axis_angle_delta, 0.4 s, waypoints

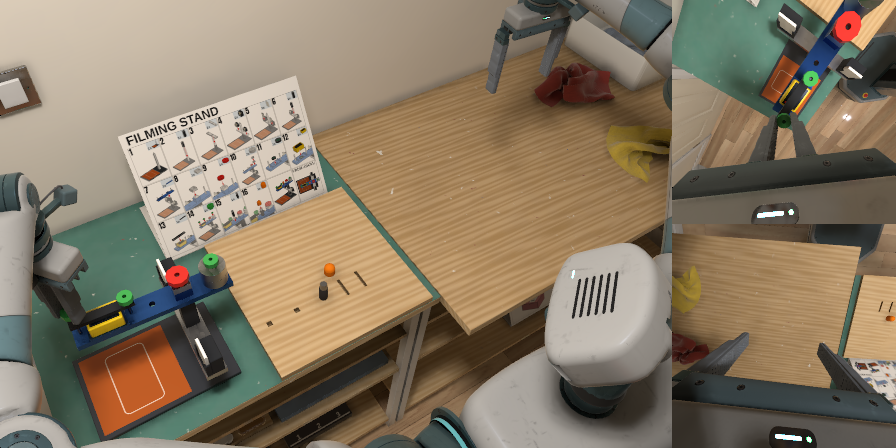R 682 -398 348, 0 0 -100, 0 100 0, 128. L 557 569 280, 0 0 -100, -71 -71 0, 24. Camera -92 431 1123, 57 -30 -76, -44 -90 2

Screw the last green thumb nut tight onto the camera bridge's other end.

right position: 0.0 0.0 0.0
left position: 0.0 0.0 -1.2; rotation: -0.53 -0.61 0.60 0.6; gripper: 0.0
